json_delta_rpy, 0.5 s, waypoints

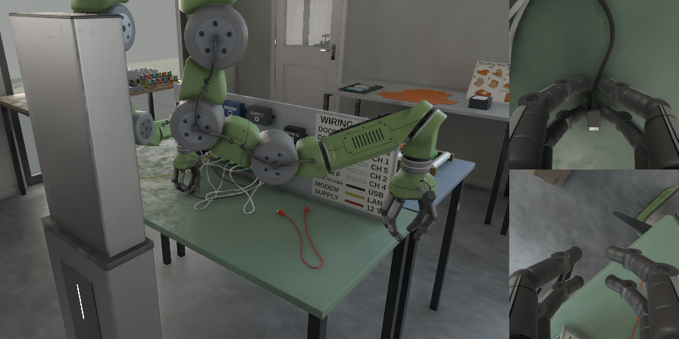R 353 -504 185, 0 0 -100, -72 70 0, 24, tips 19 -20 147, 18 20 147, -18 20 147, -18 -20 147. L 423 335 15, 1 0 -100, -99 12 -1, 8, tips 18 12 146, 18 -12 146, -18 -15 147, -18 15 146. Base. Camera -490 -784 665, 70 61 -37, 65 -76 0

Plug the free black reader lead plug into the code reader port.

{"right": {"position": {"x": 0.1, "y": 0.3, "z": 0.2}, "rotation": {"roll": -0.1, "pitch": 0.0, "yaw": 0.0}, "thumb": {"thumb_x": 0.0, "thumb_y": 0.7, "thumb_z": -0.3}, "index": {"index_x": 0.0, "index_y": 0.6, "index_z": 0.0}, "middle": {"middle_x": 0.0, "middle_y": 0.3, "middle_z": -0.1}, "ring": {"ring_x": 0.0, "ring_y": -0.2, "ring_z": -0.1}}, "left": {"position": {"x": -1.3, "y": -0.6, "z": -3.5}, "rotation": {"roll": -0.2, "pitch": 0.2, "yaw": 0.0}, "grip": 0.00, "thumb": {"thumb_x": 0.0, "thumb_y": -8.2, "thumb_z": 0.2}, "index": {"index_x": 0.0, "index_y": 8.6, "index_z": 0.2}, "middle": {"middle_x": 0.0, "middle_y": -1.4, "middle_z": -0.2}, "ring": {"ring_x": 0.0, "ring_y": 1.2, "ring_z": -0.2}}, "base": {"forward": 0.1, "left": 0.0, "turn_left": 0.0}}
